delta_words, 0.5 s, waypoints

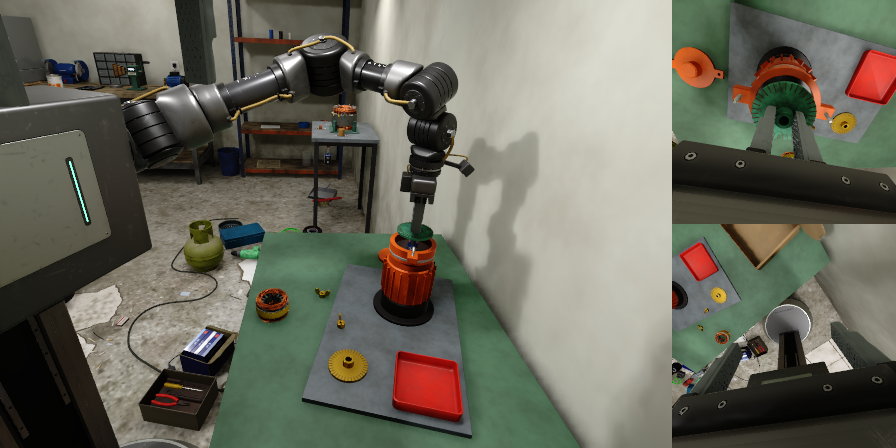R -118 18 217, 0 100 0, -39 0 -92, 110. L 192 353 709, 0 100 0, -21 0 -98, 22. Base. Camera 1372, 2 45 89, 100 -4 0

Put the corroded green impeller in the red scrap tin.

R left 1 tipaway 0 L left 1 up 14 near 18 tipaway 0 close 22
